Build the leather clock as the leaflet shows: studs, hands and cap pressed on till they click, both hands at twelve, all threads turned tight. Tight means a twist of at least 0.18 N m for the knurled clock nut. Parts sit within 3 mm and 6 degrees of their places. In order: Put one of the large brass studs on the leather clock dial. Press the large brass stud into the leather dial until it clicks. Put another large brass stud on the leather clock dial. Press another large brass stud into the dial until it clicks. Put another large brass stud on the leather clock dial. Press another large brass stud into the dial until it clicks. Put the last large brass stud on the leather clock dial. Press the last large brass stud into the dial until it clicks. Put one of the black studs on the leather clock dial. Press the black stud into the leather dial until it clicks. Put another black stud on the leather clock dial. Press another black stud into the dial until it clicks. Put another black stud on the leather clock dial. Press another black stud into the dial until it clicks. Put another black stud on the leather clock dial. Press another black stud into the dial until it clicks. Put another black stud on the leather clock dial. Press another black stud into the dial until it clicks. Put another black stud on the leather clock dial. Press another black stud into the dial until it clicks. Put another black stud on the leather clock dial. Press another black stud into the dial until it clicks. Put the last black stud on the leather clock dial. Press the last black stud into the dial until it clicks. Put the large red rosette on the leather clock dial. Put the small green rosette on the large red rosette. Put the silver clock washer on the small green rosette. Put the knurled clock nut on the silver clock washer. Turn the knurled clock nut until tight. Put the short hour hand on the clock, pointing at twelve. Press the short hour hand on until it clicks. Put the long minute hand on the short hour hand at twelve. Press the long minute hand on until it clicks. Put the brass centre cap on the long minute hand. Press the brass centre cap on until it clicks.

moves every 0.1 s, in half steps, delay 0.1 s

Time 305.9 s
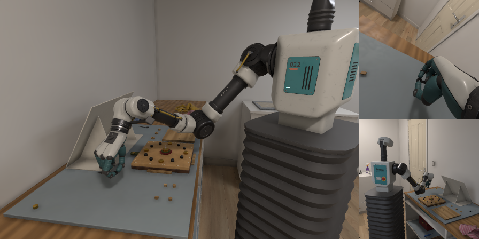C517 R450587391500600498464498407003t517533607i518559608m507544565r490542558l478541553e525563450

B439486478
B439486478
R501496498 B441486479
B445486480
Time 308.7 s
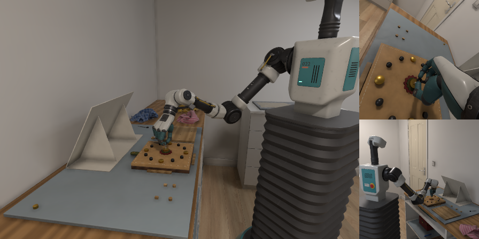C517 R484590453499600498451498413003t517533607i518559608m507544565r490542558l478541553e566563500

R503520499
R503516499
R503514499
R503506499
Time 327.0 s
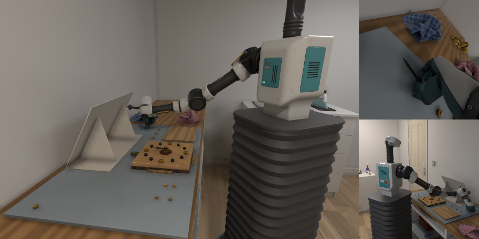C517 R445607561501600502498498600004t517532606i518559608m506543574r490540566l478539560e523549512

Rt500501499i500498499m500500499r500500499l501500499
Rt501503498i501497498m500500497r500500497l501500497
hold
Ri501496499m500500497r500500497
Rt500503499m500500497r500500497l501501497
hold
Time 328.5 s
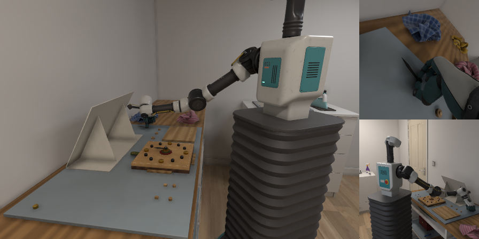C517 R445606561501600502498499600003t518533606i519559608m506545565r490541558l479541553e524549513

R546462497500490500500
R561478493497484501500
R563482485497480501500
R554468449498474499500
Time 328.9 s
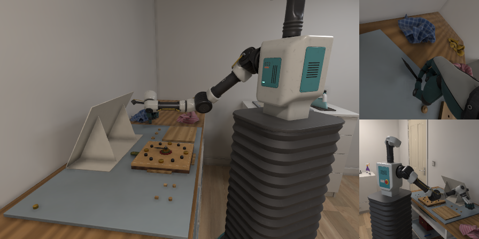C517 R452599561500600501492499600003t518533606i519559608m506544565r490542557l478542552e535555523

R544452411501466498500
R530448399503466499500
R521456415500472500500
R515470442498480499500
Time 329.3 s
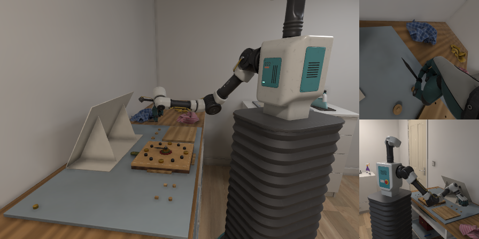C517 R461591547500600502472498596003t518533606i519559608m506544565r490542557l478542552e547560530

R512478465498486499500
R510490482498492499500
hold
R502496497
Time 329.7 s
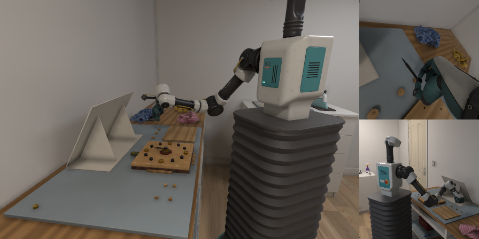C517 R463587539500600502462498593003t518533606i519559608m506544565r490542557l478542552e550561530

hold
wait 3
R498498499
hold
hold
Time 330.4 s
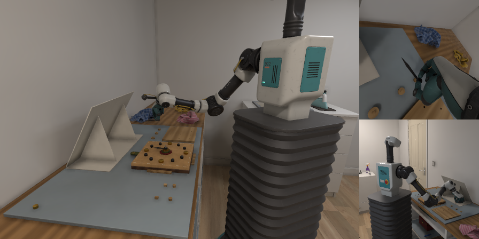C517 R463587539500600501462499593003t518533606i519559608m506544565r490542557l478542552e550561530

hold
hold
B500506497
B500518492
B499532486
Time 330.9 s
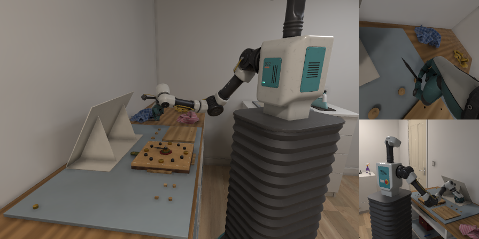C517 R463588539500600501462499593003t518533606i519559608m506544565r490542557l478542552e550561529

B499544481
B499554477
R503494495502500501500 B500560475
B500563473
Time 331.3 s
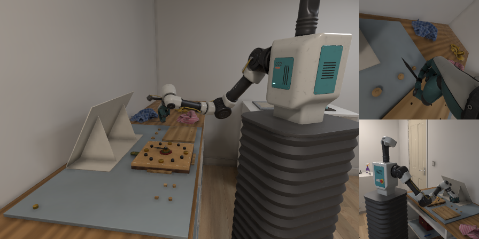C517 R475587529500600501467499594003t518533606i519559608m506544565r490542557l478542552e561562515

B500560473
B500556475
B500550478
B499539483
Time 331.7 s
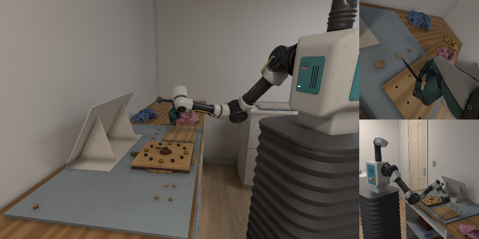C517 R491587515500600502475498597003t518533606i519559608m506544565r490542557l478542552e575561494

B499528488
B499514494
hold
hold
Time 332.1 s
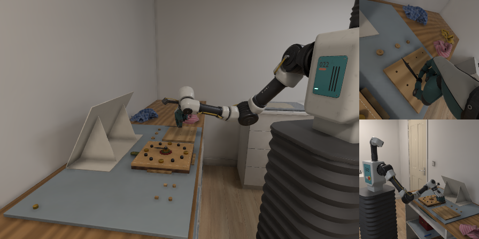C517 R498587507500600502478498598003t518533606i519559608m506544565r490542557l478542552e582561484

hold
hold
hold
hold
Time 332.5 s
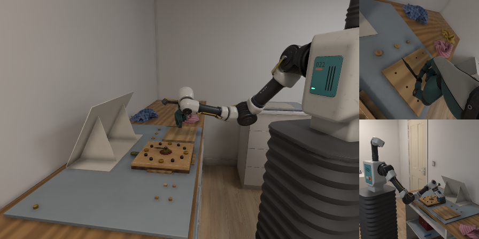C517 R498588509500600501478499598003t518533606i519559608m506544565r490542557l478542552e582561484

hold
hold
hold
hold
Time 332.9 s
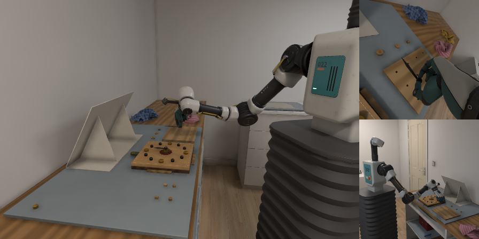C517 R498587508500600502478498598003t518533606i519559608m506544565r490542557l478542552e582561484

R495494472
R487494445
R479492410
R474492393
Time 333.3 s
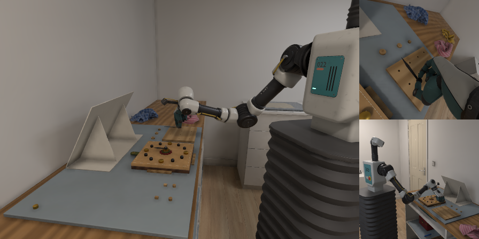C517 R497587503500600501478499598003t518533606i519559608m506544565r490542557l478542552e579564479

R469492375
R467494371t500502499i500495497r500501500
R468494369
R468496372
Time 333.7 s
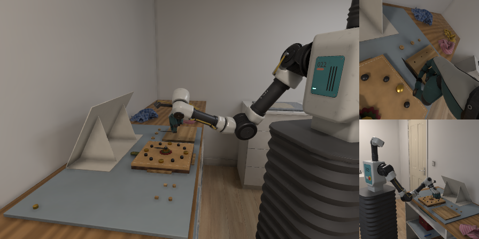C517 R491586481500600502478498598003t518533607i519559608m506544565r490542557l478542552e570570455

R472496384
R476498404
R485504434
R492510458
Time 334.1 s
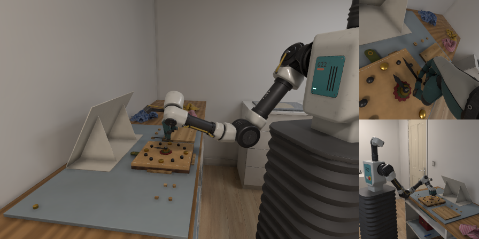C517 R485586458501600502478498598003t518533607i518558608m506544564r490543557l478542552e564568433

R498512482
R500510493
hold
R504500498
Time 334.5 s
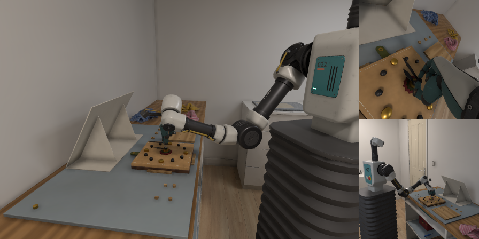C517 R483588453500600502479498598003t518533607i518558608m506544564r490543557l478542552e564567429

hold
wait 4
R503496499
hold
hold
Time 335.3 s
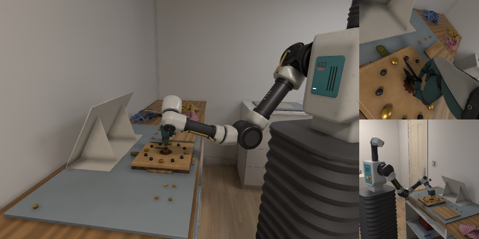C517 R483589453500600502478499598003t518533607i518558608m506544564r490543557l478542552e564568429

R504500501493498503500
R506504502488498504500
R507504504485498504500
R505502503488498504500
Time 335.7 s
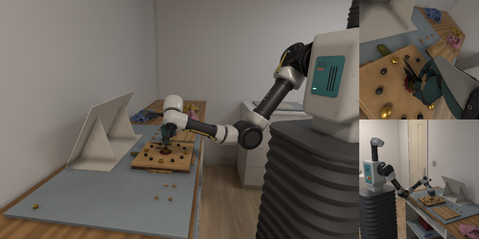C517 R484590453499600496477503597003t518533607i518558608m506544564r490543557l478542552e565568430

R504504501492498504500
R504508498
hold
hold
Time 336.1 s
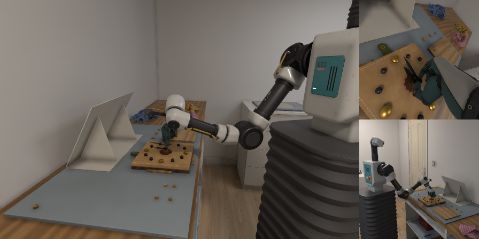C517 R484591454497600492476507597003t518533607i518558607m506544564r490543557l478542552e567570433

hold
R501492498
R501484498
R501482498
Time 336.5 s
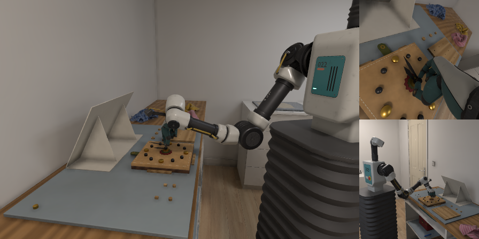C517 R484591454497600491476508597003t518533607i518558607m506544564r490543557l478542552e567570433

hold
hold
hold
R503502499
R501508498500498500500
